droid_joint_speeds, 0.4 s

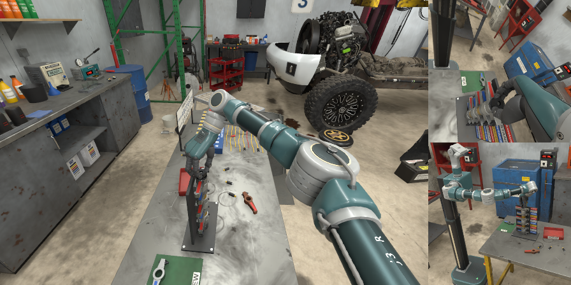R joints 91 8 -84 42 123 -98 -94, 597 38 1104, 0 0 -100, -67 74 0, 18, tips 16 31 124, 24 62 125, 7 66 125, -10 40 62, -21 39 56. Torso joints 770. Base. Camera 144 -1 1511, 84 0 -55, 0 -100 0

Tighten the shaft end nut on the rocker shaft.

[0.07, 0.68, -0.17, 1.20, -0.23, 1.29, 1.87, 0.97, 0.006, 0.027, -0.018, -0.001, -0.014, -0.006, -0.002, -0.015, -0.008, 0.000, 0.000, -0.006, -0.001, 0.000, -0.003, -0.009, 0.000, 0.000, 0.002]
